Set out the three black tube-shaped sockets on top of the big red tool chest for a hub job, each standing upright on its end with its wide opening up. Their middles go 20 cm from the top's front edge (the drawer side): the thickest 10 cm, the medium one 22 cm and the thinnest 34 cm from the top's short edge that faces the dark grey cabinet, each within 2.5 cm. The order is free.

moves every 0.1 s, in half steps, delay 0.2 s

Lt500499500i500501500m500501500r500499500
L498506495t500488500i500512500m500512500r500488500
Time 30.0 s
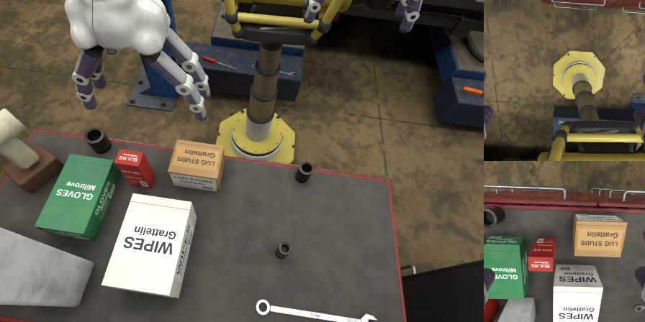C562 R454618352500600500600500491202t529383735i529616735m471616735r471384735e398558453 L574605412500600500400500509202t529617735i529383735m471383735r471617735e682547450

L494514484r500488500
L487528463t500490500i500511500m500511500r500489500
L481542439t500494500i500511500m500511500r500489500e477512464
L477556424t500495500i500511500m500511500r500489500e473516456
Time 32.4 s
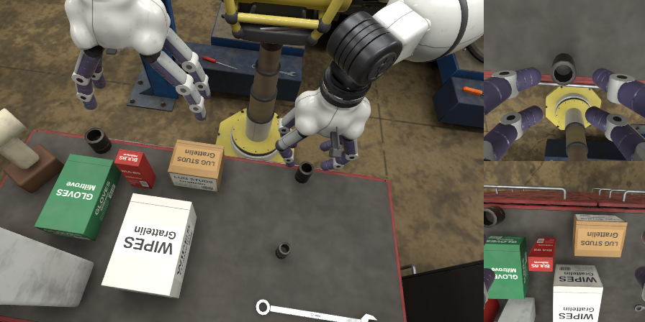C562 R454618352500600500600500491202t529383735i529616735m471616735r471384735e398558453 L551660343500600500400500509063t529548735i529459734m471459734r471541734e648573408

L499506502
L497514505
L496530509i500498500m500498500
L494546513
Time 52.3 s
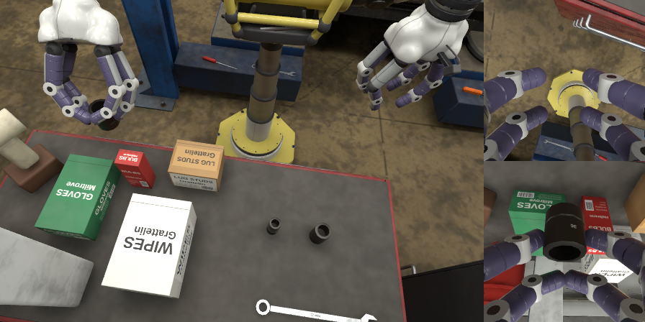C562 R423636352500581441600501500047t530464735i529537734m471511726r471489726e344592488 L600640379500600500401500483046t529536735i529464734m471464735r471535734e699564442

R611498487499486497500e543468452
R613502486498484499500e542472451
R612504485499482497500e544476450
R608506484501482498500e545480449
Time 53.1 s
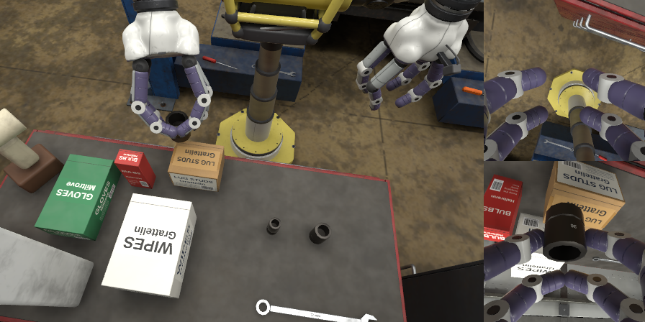C562 R470636344511581443598501520047t530464735i529537734m471511726r471489726e366577464 L600640379500600500401500483046t529536735i529464734m471464735r471535734e699564442

R604506473499482497500e556496445
R607504468499482497500e559500442
R603506466499482497500e561504443
R605506462499482497500e565506445
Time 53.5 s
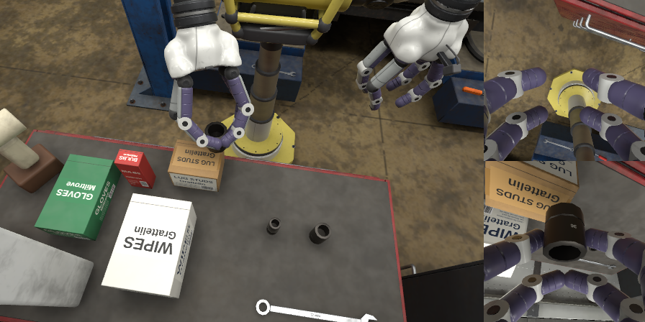C562 R494638338518582445595501532047t530464735i529537734m471511726r471489726e379574452 L600640379500600500401500483046t529536735i529464734m471464735r471535734e699564442

R602506460496482498500e566508446
R601506458496482498500e566514446
R600504455497482496500e568518446
R599506452499484497500e572522448
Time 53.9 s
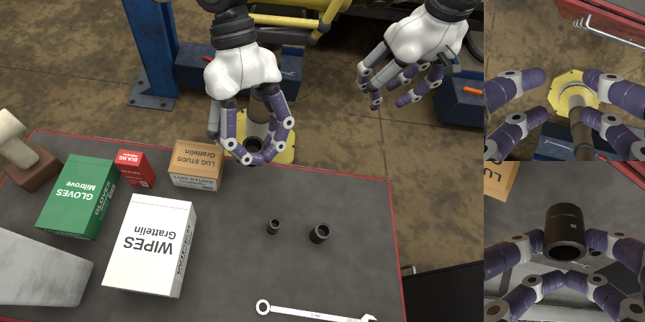C562 R517640330525582448590501544047t530464735i529537734m471511726r471489726e395575439 L600640379500600500401500483046t529536735i529464734m471464735r471535734e699564442

R598506450497484496500e575524450
R597504447496484498500e576526453
R594504444496484498500e580530454
R594506444495486497500
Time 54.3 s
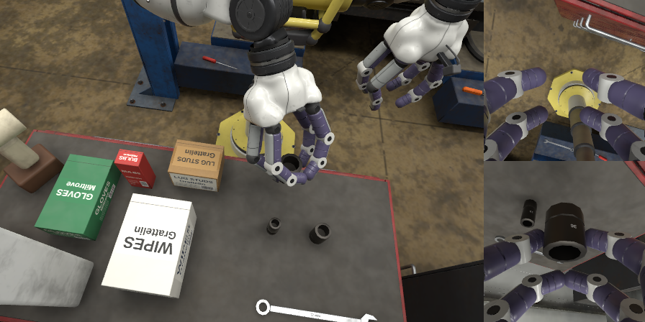C562 R539642319531582453583500555047t530464735i529537734m471511726r471489726e412579426 L600640379500600500401500483046t529536735i529464734m471464735r471535734e699564442

R592510443495488497500
R592514443495488497500
R591518442495490497500
R590528444495490497500
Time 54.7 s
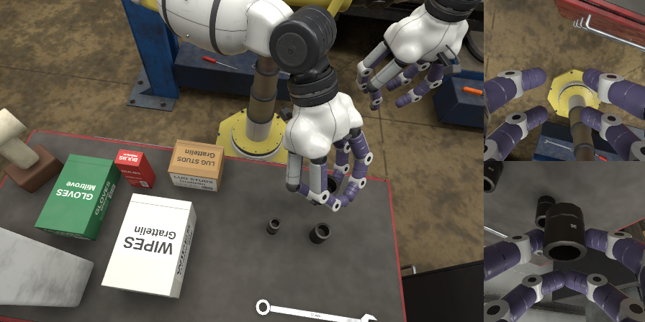C562 R560645307537582457576499564047t530464735i529537734m471511726r471489726e432587416 L600640379500600500401500483046t529536735i529464734m471464735r471535734e699564442

R586536446495492497500
R575548452494494499500
R566558456494494499500
R545562466494496499500
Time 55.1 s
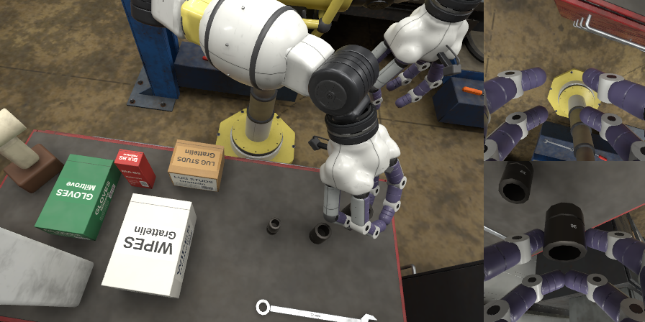C562 R579652296541582461570498571047t530464735i529537734m471511726r471489726e455598409 L600640379500600500401500483046t529536735i529464734m471464735r471535734e699564442

R529560476494498499500
R513550486494500499500
R503542493
R497526496
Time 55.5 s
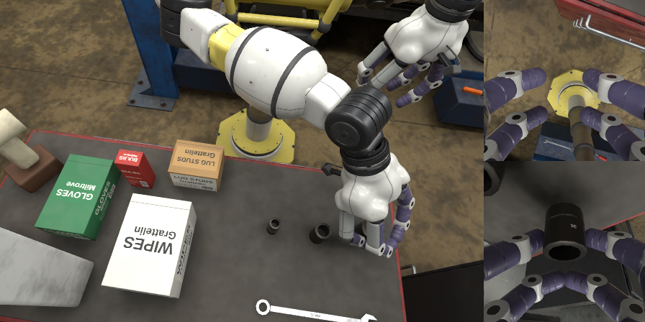C562 R589666290543582462567499574047t530464735i529537734m471511726r471489726e470609406 L600640379500600500401500483046t529536735i529464734m471464735r471535734e699564442

R495516497
R496504500500500500500
hold
Ri500464488m500494498
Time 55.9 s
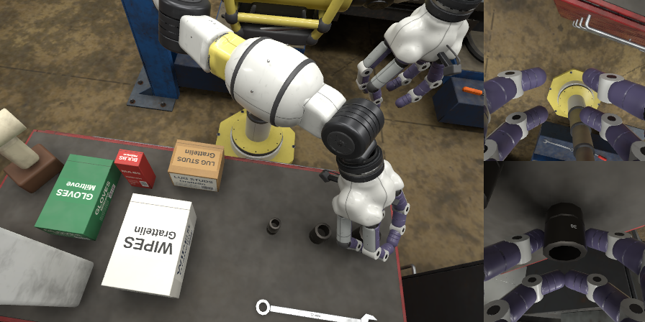C562 R589671289543581460568500574047t530465735i529537734m471511726r471489726e468612405 L600640379499600500401499483046t529536735i529464734m471464735r471535734e700564442

hold
R500504500t500518494i500473491m500495498r500505498
Rt500506498i500490497m500498499r500502499
Rt500499500i500501500m500501500r500499500
Rt500497500i500503500m500503500r500497500
Rt500496500i500505500m500505500r500495500
Rt500484500i500516500m500528505r500472505
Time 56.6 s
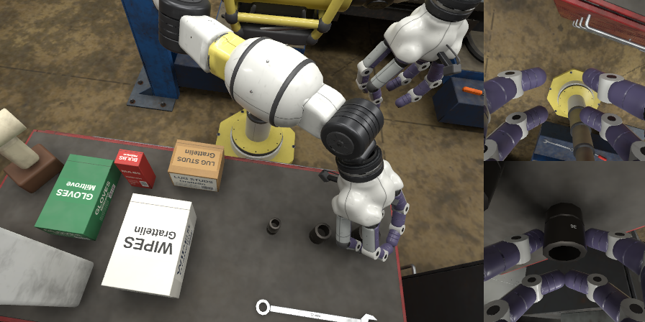C562 R589671289543581460567500574050t529463735i529538735m471511727r471488727e468612405 L600640379500600500401500483046t529536735i529464734m471464735r471535734e700564442

Rt500486500i500513500m500531507r500469507
Rt500494500i500505500m500526506r500474506
Rm500513503r500487503
Rm500507501r500493501
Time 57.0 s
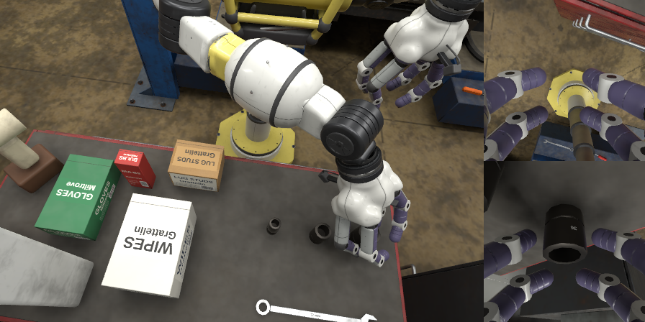C562 R589672289543581460568500574072t529451735i529549735m471528730r471471730e468613405 L600640379500600500401500483046t529536735i529464734m471464735r471535734e700564442

R500498500
R500486500
R499470502
R490446515
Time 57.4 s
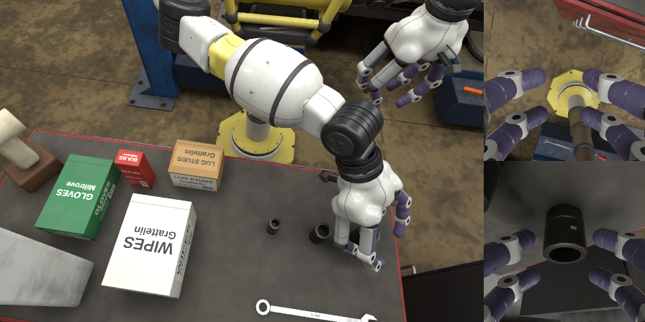C562 R589672289543581460568500574075t529449735i529550735m471548734r471451734e468613405 L600640379500600500401500483046t529536735i529464734m471464735r471535734e700564442

R481428531
R469420550
R462428564
R458434573
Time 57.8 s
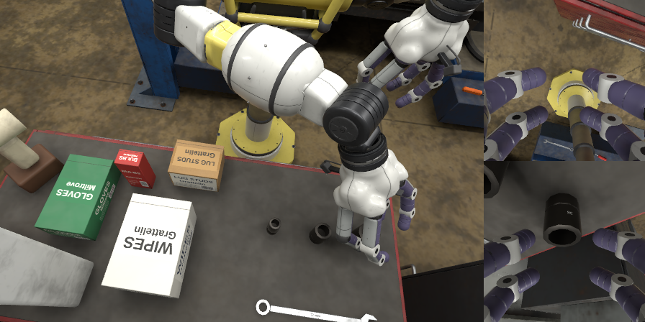C562 R587661293543581460568500574075t529450735i529550735m471549734r471451734e465606406 L600640379499600500401499483046t529536735i529464734m471464735r471535734e700564442

R455440574e423444525
R454446576
R455452574
R460462563
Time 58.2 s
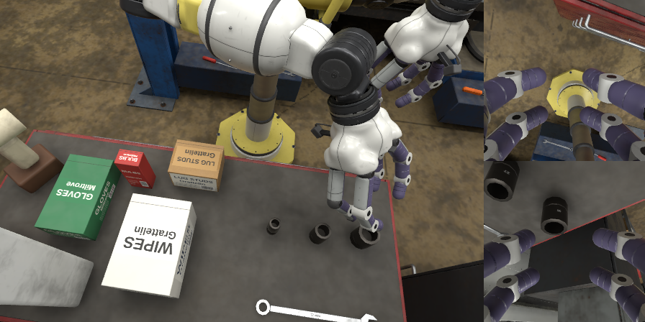C562 R579647307543580458568502573075t529450735i529550735m471549734r471451734e448593411 L600640379499600500401499483046t529536735i529464734m471464735r471535734e700565442

R469472550
R480484532
R488490521
hold
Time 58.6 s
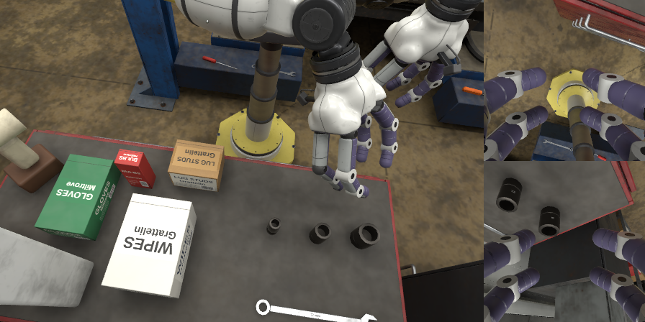C562 R572638320543580458568501573075t529450735i529550735m471549734r471451734e434584417 L600640379499600500401499483046t529536735i529464734m471464735r471535734e700564442

hold
hold
hold
R499500502
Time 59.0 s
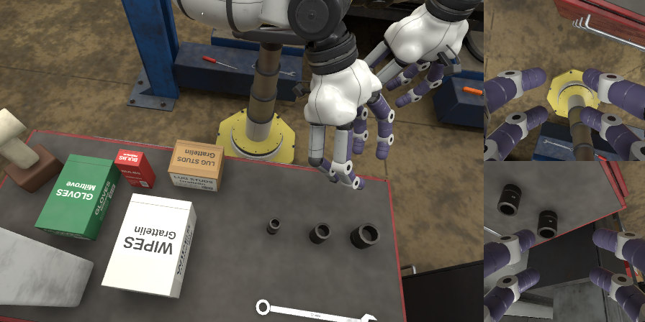C562 R569637324543581460568500574075t529450735i529550735m471549734r471451734e432583418 L600640379499600500401499483046t529536735i529464734m471464735r471535734e700564442

hold
hold
hold
hold
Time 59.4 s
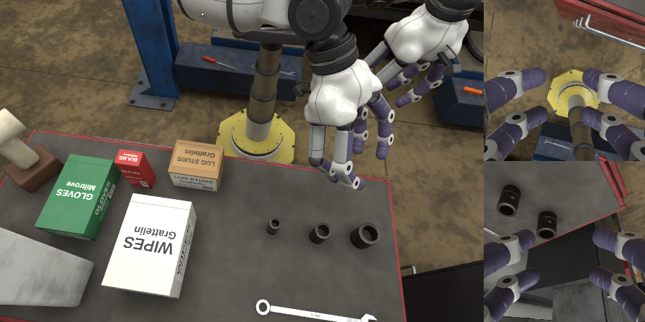C562 R569637324543581460568500574075t529450735i529550735m471549734r471451734e433584417 L600640379500600500401500483046t529536735i529464734m471464735r471535734e700564442

hold
hold
hold
hold
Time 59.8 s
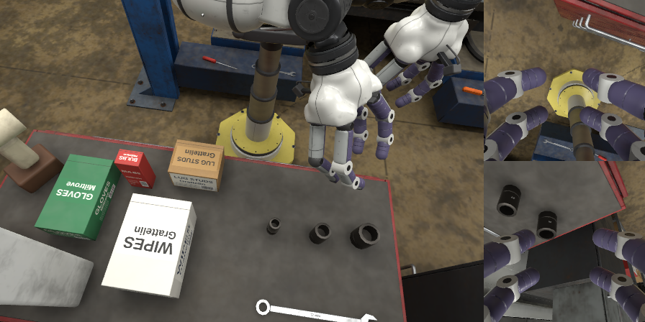C562 R569637324543581460568500574075t529450735i529550735m471549734r471451734e433584417 L600640379500600500401500483046t529536735i529464734m471464735r471535734e700564442

hold
hold
hold
hold
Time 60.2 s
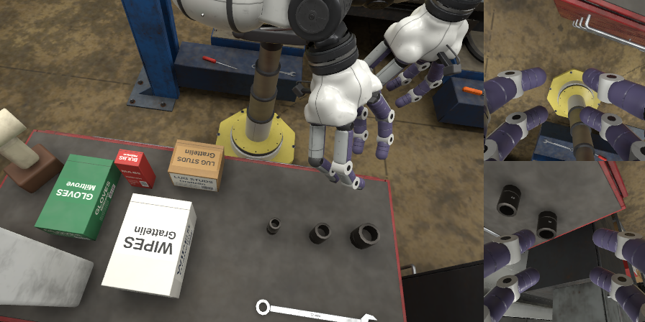C562 R569637324543581460568500574075t529450735i529550735m471549734r471451734e433584417 L600640379500600500401500483046t529536735i529464734m471464735r471535734e700564442

done
